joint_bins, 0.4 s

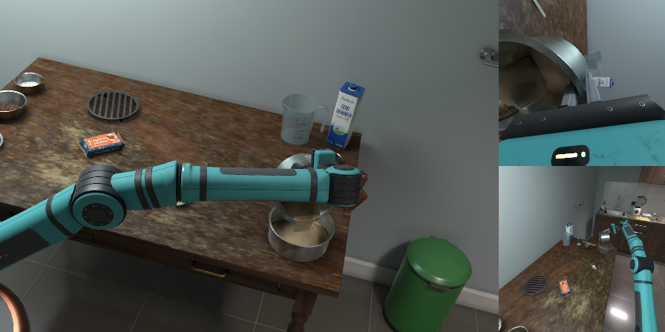R joints 29 47 39 65 101 0, 1010 -303 248, 30 85 -42, 15 40 91, 14. Camera 140 -1178 1172, 48 62 -62, 84 -52 13

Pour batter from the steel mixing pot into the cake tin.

130 129 130 140 130 127 0
